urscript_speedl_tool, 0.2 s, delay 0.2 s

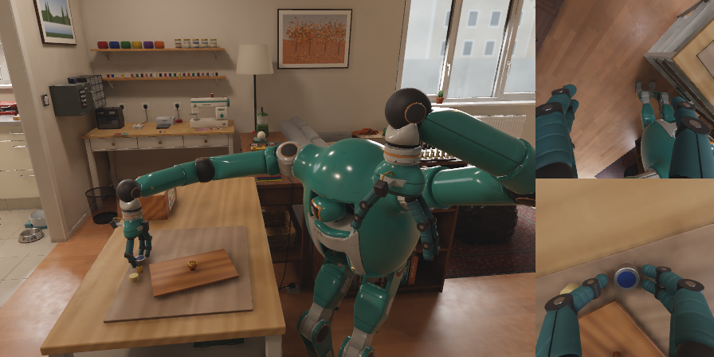R -426 631 985, 0 100 -1, 15 1 99, 46, tips 0 -32 145, 12 31 146, -12 31 146. L 231 327 581, 0 100 0, -71 0 71, 126, tips 0 75 145, 12 -74 147, -12 -74 147. Base. Camera 662, 0 34 94, 100 1 0

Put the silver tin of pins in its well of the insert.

speedl(in_tool([-0.003, 0.001, -0.002, 0.00, 0.00, 0.00]), a=5) # right
rq_move(187) # right
set_thumb([0.000, 0.011, 0.000]) # right
set_index([0.000, -0.010, 0.000]) # right
set_middle([0.000, -0.008, 0.000]) # right
speedl(in_tool([0.000, 0.000, 0.000, 0.00, 0.00, 0.00]), a=5) # left
rq_move(0) # left
set_thumb([0.000, 0.000, 0.000]) # left
set_index([0.000, 0.000, 0.000]) # left
set_middle([0.000, 0.000, 0.000]) # left
set_base([0.000, 0.000, 0.00])
